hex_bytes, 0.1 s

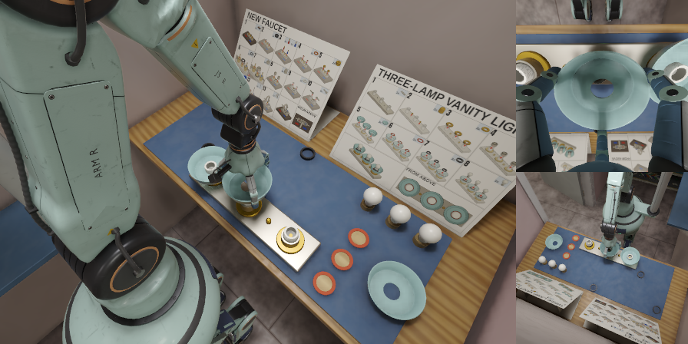R -54 600 385, 0 100 0, -28 0 96, 120, tips 0 -70 147, 58 34 148, -58 34 148. Base. Camera 743, -4 82 57, 100 4 0

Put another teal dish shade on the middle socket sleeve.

8167CA8578008008004308008008008008008007EC7F1802800800800
